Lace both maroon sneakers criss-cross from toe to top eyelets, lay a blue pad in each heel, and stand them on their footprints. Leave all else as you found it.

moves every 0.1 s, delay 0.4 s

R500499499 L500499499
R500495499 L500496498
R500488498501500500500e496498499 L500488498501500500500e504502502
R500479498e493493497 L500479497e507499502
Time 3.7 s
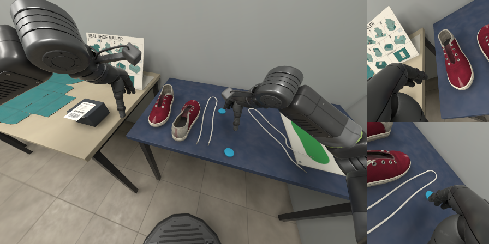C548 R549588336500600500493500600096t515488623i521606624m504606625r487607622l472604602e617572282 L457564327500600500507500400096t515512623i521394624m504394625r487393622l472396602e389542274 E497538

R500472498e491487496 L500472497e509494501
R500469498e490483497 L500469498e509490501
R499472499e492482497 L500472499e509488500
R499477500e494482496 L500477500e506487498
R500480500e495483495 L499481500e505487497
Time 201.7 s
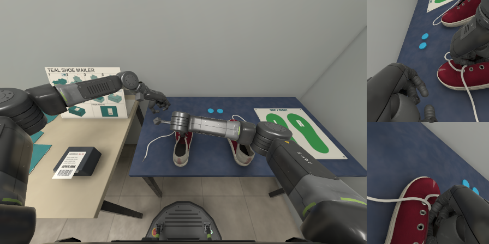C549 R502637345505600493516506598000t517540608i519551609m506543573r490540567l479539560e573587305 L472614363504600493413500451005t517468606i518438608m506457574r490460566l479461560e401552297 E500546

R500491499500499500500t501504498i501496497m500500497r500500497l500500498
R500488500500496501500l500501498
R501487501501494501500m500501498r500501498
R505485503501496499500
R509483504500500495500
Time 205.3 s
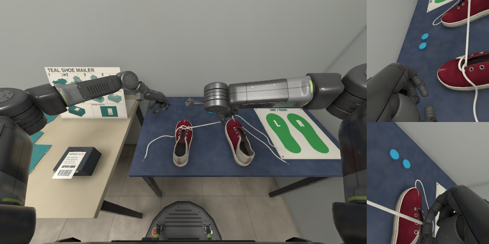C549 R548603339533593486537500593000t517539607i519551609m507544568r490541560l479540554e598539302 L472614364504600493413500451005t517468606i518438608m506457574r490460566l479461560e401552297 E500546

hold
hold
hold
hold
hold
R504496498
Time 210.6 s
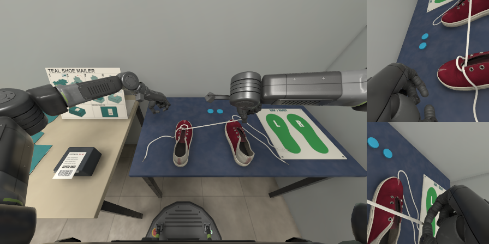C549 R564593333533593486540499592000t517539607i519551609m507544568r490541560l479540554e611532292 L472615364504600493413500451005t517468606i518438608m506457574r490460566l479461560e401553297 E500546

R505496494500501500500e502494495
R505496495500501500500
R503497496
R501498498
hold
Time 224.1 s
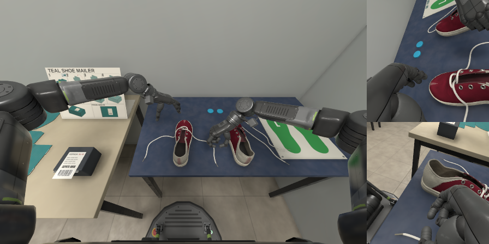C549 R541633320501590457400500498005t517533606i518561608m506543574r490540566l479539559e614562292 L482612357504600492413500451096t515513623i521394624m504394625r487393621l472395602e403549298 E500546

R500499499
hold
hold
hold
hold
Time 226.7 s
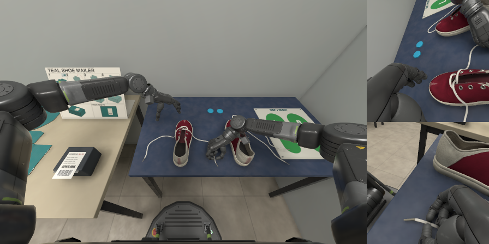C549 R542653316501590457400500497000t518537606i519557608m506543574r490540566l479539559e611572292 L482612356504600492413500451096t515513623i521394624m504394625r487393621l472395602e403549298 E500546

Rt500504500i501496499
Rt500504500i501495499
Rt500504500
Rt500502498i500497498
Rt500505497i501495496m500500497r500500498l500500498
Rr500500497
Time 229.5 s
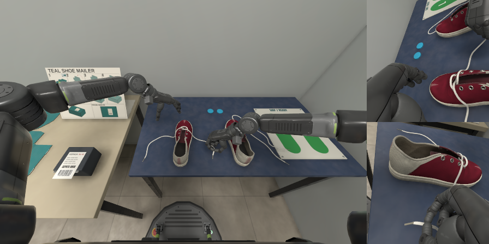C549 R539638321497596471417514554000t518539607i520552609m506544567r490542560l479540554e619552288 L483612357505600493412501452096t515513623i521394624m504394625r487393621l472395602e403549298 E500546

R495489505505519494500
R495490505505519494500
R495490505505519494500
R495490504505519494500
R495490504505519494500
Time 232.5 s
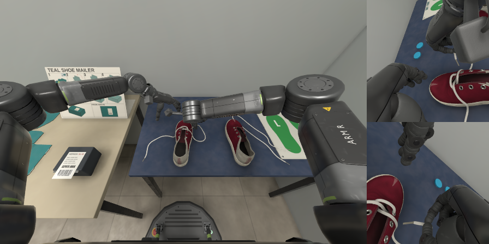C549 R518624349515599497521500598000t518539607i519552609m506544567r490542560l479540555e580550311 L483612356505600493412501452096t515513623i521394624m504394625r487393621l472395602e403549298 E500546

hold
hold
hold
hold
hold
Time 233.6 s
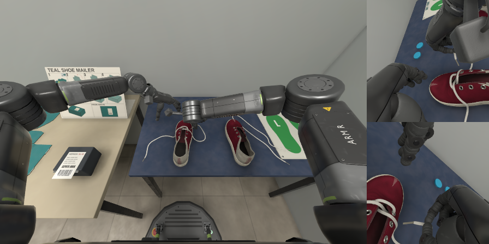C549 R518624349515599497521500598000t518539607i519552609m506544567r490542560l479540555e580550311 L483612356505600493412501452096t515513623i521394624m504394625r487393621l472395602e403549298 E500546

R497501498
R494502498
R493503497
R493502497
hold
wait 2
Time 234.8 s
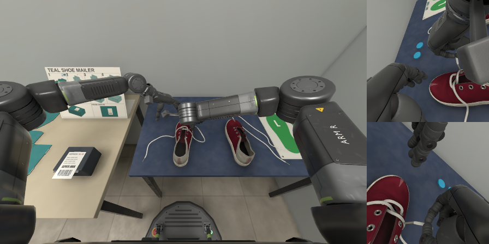C549 R515626348515599497521500598000t518539607i519552609m506544567r490542560l479540555e577552312 L483612356505600493412501452096t515513623i521394624m504394625r487393621l472395602e403549298 E500546

hold
hold
hold
hold
hold
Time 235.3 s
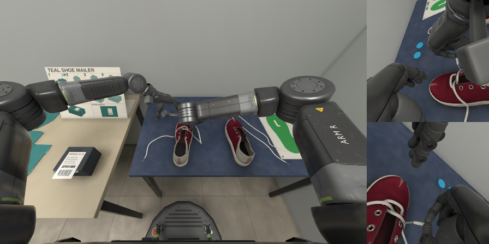C549 R515626348515599497521500598000t518539607i519552609m506544567r490542560l479540555e577552312 L483612356505600493412501452096t515513623i521394624m504394625r487393621l472395602e403549298 E500546

hold
hold
hold
hold
hold
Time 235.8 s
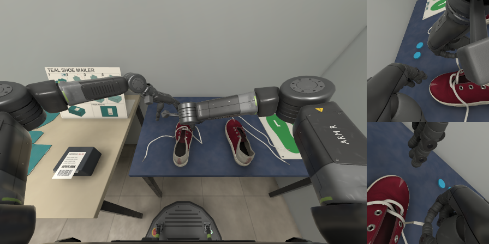C549 R515626348515599497521500598000t518539607i519552609m506544567r490542560l479540555e577552312 L483612356505600493412501452096t515513623i521394624m504394625r487393621l472395602e403549298 E500546

hold
hold
hold
hold
hold
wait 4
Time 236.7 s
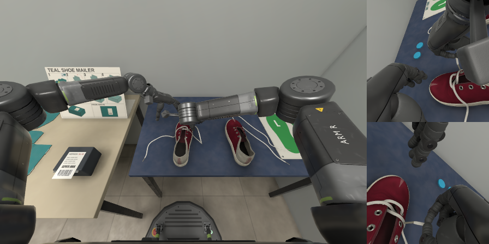C549 R515626348515599497521500598000t518539607i519552609m506544567r490542560l479540555e577552312 L483612356505600493412501452096t515513623i521394624m504394625r487393621l472395602e403549298 E500546

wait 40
L499501502496500499500
L497503505492500497500
L496506507489499495500
L496506508488499494500
L496505506490500495500
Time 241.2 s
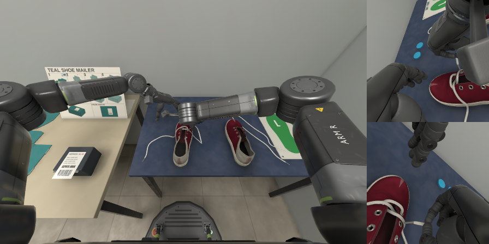C549 R515626348515599497521500598000t518539607i519552609m506544567r490542560l479540555e577552312 L483612356505600493412501452096t515513623i521394624m504394625r487393621l472395602e403549298 E500546

L497503504493500496500
L499501501496500498500
L501499500
hold
hold
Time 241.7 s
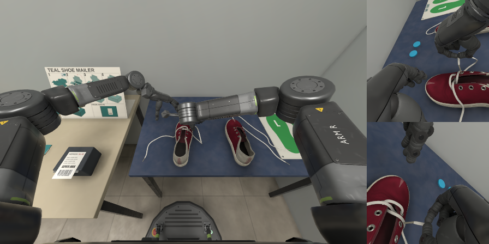C549 R515626348515599497521500598000t518539607i519552609m506544567r490542560l479540555e577552311 L481615359513596476413500451096t515513623i521394624m504394625r487393621l472395602e406556300 E500546

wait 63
R502498499
R503498499
R503498499
hold
hold
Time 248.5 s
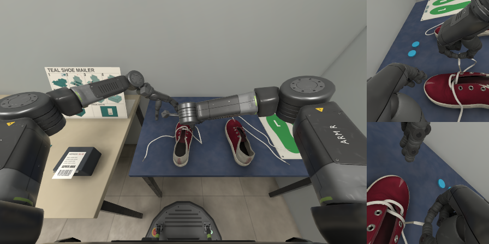C549 R515626348515599497521500598000t518539607i519552609m506544567r490542560l479540555e577552312 L481615360515595473413500451096t515513623i521394624m504394625r487393621l472395602e408557301 E500546

hold
hold
hold
hold
hold
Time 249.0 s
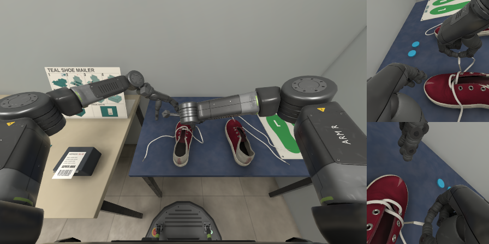C549 R516626348515599497521500598000t518539607i519552609m506544567r490542560l479540555e578551311 L481615360515595473413500451096t515513623i521394624m504394625r487393621l472395602e408557301 E500546

hold
hold
hold
hold
hold
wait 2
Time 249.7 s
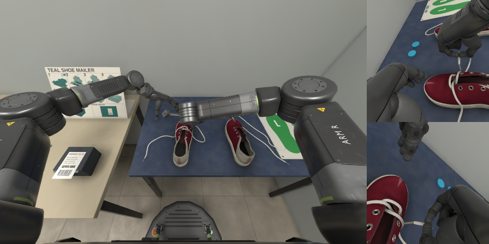C549 R516626348515599497521500598000t518539607i519552609m506544567r490542560l479540555e578551311 L481615360515595473413500451096t515513623i521394624m504394625r487393621l472395602e408557301 E500546

hold
hold
R499499499
R497500498
hold
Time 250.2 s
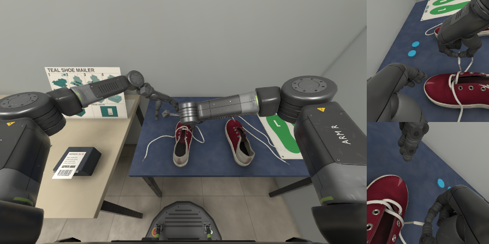C549 R516626348515599497521500598000t518539607i519552609m506544567r490542560l479540555e578551311 L481615360515595473413500451096t515513623i521394624m504394625r487393621l472395602e408557301 E500546

hold
R499500499
R498501498
R497502498
R498502498
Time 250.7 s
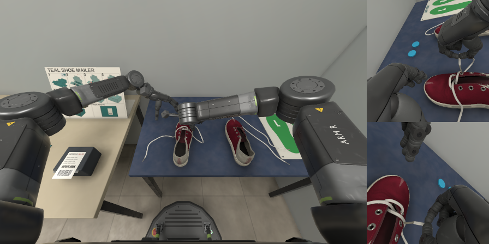C549 R515626348515599497520500598000t518539607i519552609m506544567r490542560l479540555e577552312 L481615360515595473413500451096t515513623i521394624m504394625r487393621l472395602e408557301 E500546

hold
R500500499
hold
hold
hold
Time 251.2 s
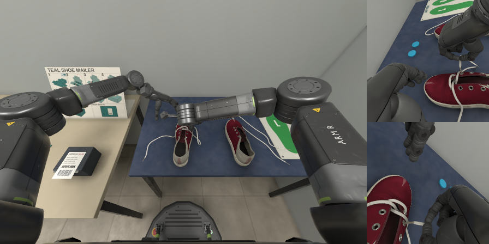C549 R514627348515599497520500598000t518539607i519552609m506544567r490542560l479540555e576552312 L481615360515595473413500451096t515513623i521394624m504394625r487393621l472395602e408557301 E500546

hold
hold
hold
hold
hold
hold
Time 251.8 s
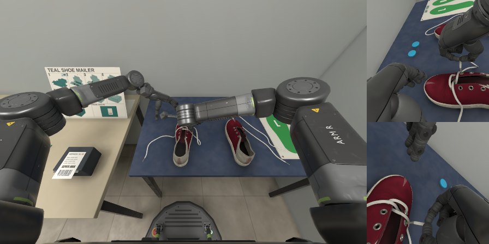C549 R514627348515599497521500598000t518539607i519552609m506544567r490542560l479540555e575553312 L481615360515595473413500451096t515513623i521394624m504394625r487393621l472395602e408557301 E500546

hold
R501500500499497502500 L501500493503503501500e496496497
R501501501498494505500 L501501486507505501500e491494496
R502502501497492508500 L502501479511508502500
R502502501497492510500 L503502473514511503500
R502502501497494510500 L504502470516513503500
R501502500497496508500 L503503469516513503500
R501501499e508500497 L503504470516512502500
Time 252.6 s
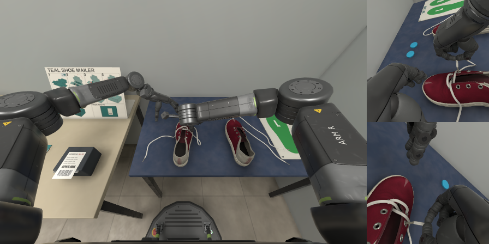C549 R514628348513599496517502599000t518539607i519552609m506544567r490542560l479540555e578553311 L481616358513596476411501454096t515513623i521394624m504394625r487393621l472395602e406556299 E500546

Re502498499 L502504469515512502500
L502504469515512503500
L502504469516513503500
L503504470516513503500e490493491
L503505469516512503500
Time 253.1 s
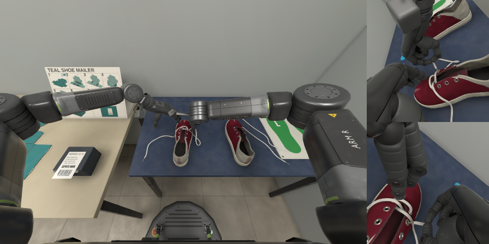C549 R514629348500600491507509599000t518539607i519552609m506544567r490542560l479540555e586555309 L482618345505600501404505474096t515513623i521394624m504394625r487393621l472395602e396554293 E500546

L503506470516512503500
L502510473514512503500
L502520486511509502500
R500499500 L502530500506505501500
L503532509503502500500
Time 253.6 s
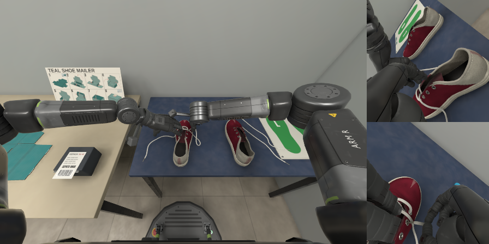C549 R514629349500600491507509599000t518539607i519552609m506544567r490542560l479540555e586555309 L483620331503596527400504497096t515513623i521394624m504394625r487393621l472395602e391551288 E500546

L503526511
L502521510
R500499498500500501500 L501518508
R499501498499500503500 L501511504
R498503498498499505500 L501504501
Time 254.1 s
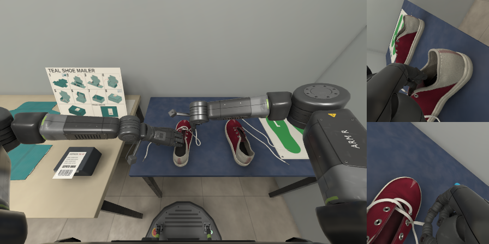C549 R514629349500600491507509599000t518539607i519552609m506544567r490542560l479540555e586555309 L484631327505591542400500510096t515513623i521394624m504394625r487393621l472395602e390558288 E500546

R499504499498497508500
R499504500498494511500 Lm499500501
R500504500498490513500
R500504500499488514500
R499503500501486512500 Lm500501500
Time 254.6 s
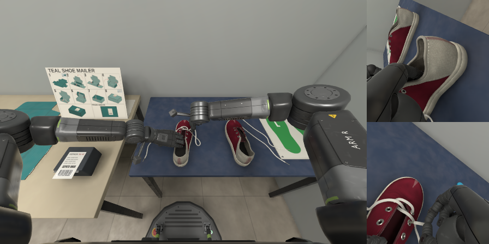C549 R513630349496599489506511599000t518539607i519552609m506544567r490542560l479540555e587556309 L485639331505591542401501510096t515513623i521394624m504393625r487393621l472395602e393562290 E500546

R497503500503485509500
R494501500504486500500e499498501
R492501498504489492500e487491508
R492500498503492489500
R495499498501495490500
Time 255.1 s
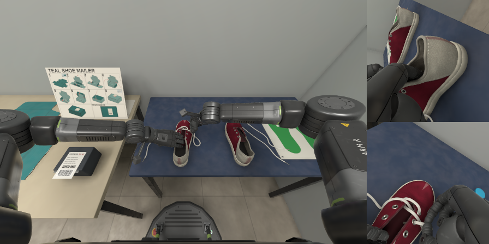C549 R511633349479597485487513598000t518539607i519552609m506544567r490542560l479540555e597560305 L485639331505591542401501510096t515513623i521394624m504393626r487393621l472395602e393562290 E500546

R498499498500497494500
hold
hold
hold
hold
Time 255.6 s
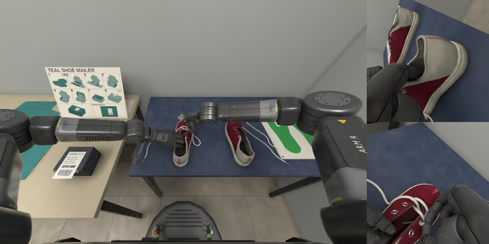C549 R509633348490599486471510595000t518539607i519552609m506544567r490542560l479540555e593558307 L485639331505591542401501510096t515513623i521394624m504394625r487393621l472395602e393562290 E500546

Rt500503498m500500501
Rt500501499i500499498m500500502r500499501
Rt500497499i500505499r500500502l501499502
Rt500494500i499509499m500501504r500501503l500499504 Lm500500499l500501501
Rt500493500i499509500r500501503l500499504 Lm500499499
Rm500500502r500500502l500500502
Rm500500502l500500501
Rr500499501
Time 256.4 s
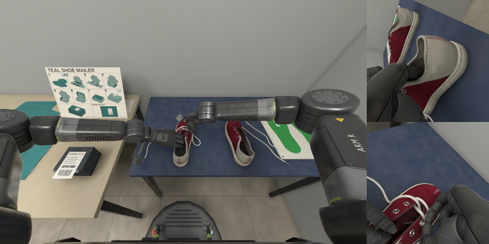C549 R509633348492599486470511595000t518539606i519553608m506544569r490541561l479540556e592557307 L485639331505591542401500510096t515513623i521394624m504394626r487393621l472395602e393562290 E500546

hold
R503491501m500499501r500499501 Lm501500501
R506483503500499500500r500499501
R511478505501494500500
R514480505502488501500
R516483505502484501500
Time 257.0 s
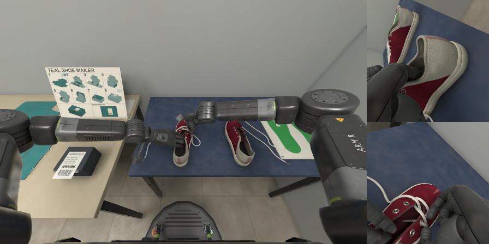C549 R509633348492599486470511595006t518532606i518562608m507544573r490541565l478539559e592557307 L485639331505591542401500510096t515513623i521394624m504393625r487393621l472396602e393562290 E500546

R517485505502481501500 Lm500501500
R517486506502481501500
R517486506502481501500e514493491
R516486505502481501500e512495492
R517486505503481501500e512499492
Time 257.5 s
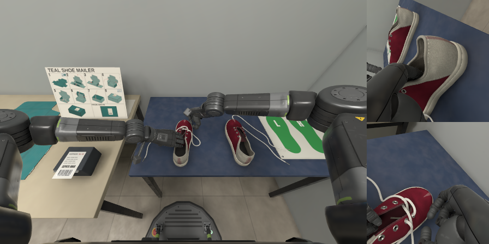C549 R514625351493599487457509590006t518532606i518562608m507543574r490540566l478539559e598552304 L485638331505591542401500510096t515513623i521394624m504393625r487393621l472396602e393562290 E500546

R517487505503481501500e511504492 Le502496502
R517486505502480501500 Lm499500500
R515487504502481501500
R513489504502483501500
R510492503502488501500 Ll500499500
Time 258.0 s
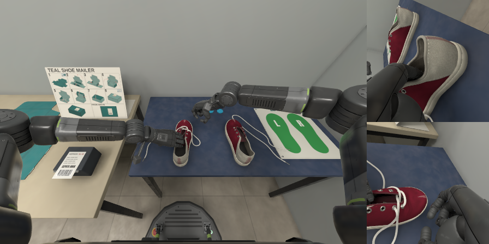C549 R522618354495599489430505572006t518532606i518562608m507543574r490540566l478539559e605550300 L485638331505591542401500510096t515513623i521394624m504394625r487393621l472396602e393561290 E500546

R507494501501492501500
R503496500
hold
hold
hold
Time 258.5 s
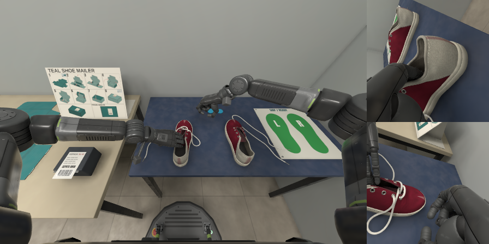C549 R529613357496600492413501549006t518532606i518562608m507543574r490540566l478539559e608554298 L485639331505591542401500510096t515513623i521394624m504394625r487393621l472395602e393561290 E500546

hold
Lm501501500
hold
R499499499
hold
Ll500498499
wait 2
Lm500500501l500501500
hold
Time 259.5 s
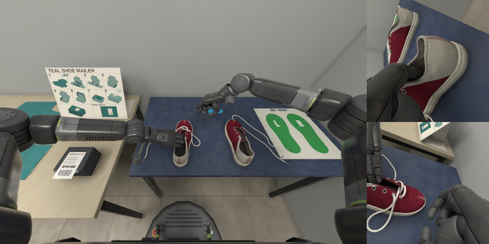C549 R530612358496600492411500546006t518532606i518562608m507543574r490540566l478539559e608554298 L485639331505591542401500510096t515513623i521394624m504394625r487393621l472395602e393561290 E500546

hold
hold
Lm499499499
hold
hold
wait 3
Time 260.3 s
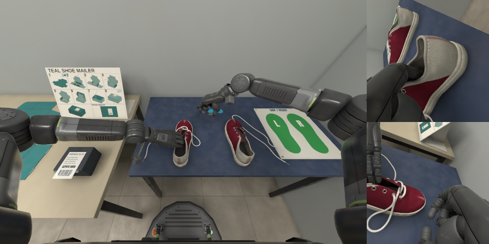C549 R530612358496600492411500546006t518532606i518562608m507543574r490540566l478539559e608554298 L484639331505591542401500510096t515513623i521394624m504394626r487393621l472396602e393561290 E500546

hold
Lm501500500
hold
L500496498
L499492495
L499487494m500501500
L499486493
L500483493
L499480492
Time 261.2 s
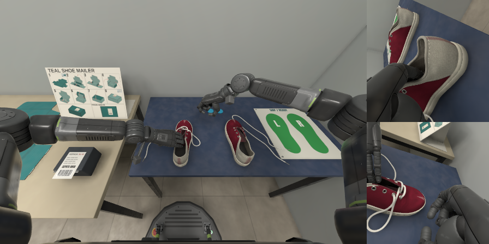C549 R530612358496600492411500546006t518532606i518562608m507543574r490540566l478539559e608554297 L485638330505591542401500510096t515513623i521394624m504393625r487393621l472396602e393561290 E500546

L499472494498499500500
L499464499496496500500
L500465509493492499500
L500477522490488498500
L500488531487486498500
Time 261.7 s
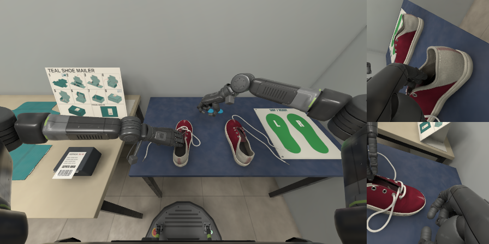C549 R530612358496600492411500546006t518532606i518562608m507543574r490540566l478539559e608554297 L484630327505591542401500510096t515513623i521394624m504394625r487393621l472396602e390557288 E500546

L500493534487485498500
L500493535487485498500
R500499498 L499494535487484498500e516499513
L499494534487485498500e518500514
L499494534487485498500e519502514
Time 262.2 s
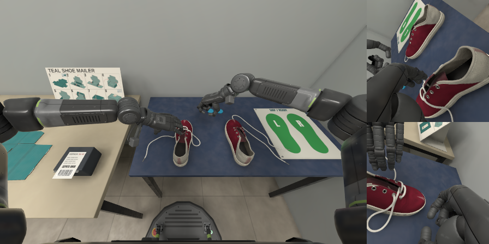C549 R530612358496600492411500546006t518532606i518562608m507543574r490540566l478539559e608554298 L484619336501596527400503492096t515513623i521394624m504394625r487393621l472396602e392550289 E500546

L500494533488485497500e520504514
L499494531489486498500
L499495525491489498500
L499496517493492499500
L499498509496495499500
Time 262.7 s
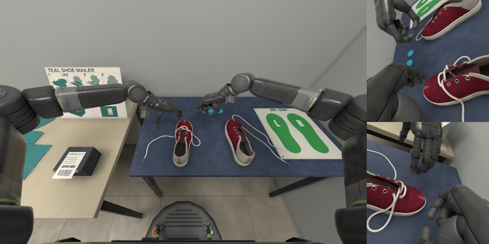C549 R530612357496600492411500546006t518532606i518562608m507543574r490540566l478539559e608554297 L483616352501600504406502466096t515513623i521394624m504394625r487393621l472396602e400550296 E500546

hold
L500499500
hold
L500499499
Ll500499500
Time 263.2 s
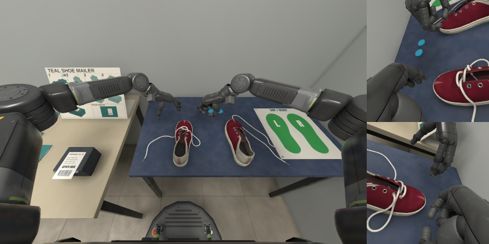C549 R530612357496600492411500546006t518532606i518562608m507543574r490540566l478539559e608554297 L482615362504600492412499452096t515513623i521394624m504394625r487393621l472396602e406552300 E500546

Lm500505500r500501500
Li498500500m500528496r500518501l501506504
Li496500500m501553477r500547490l503534507
Li495501500m501553460r502562461l507560490
Lm501532455r503545446l506558460
Li498500500m500510474r502518457l503532455
Lm501502489
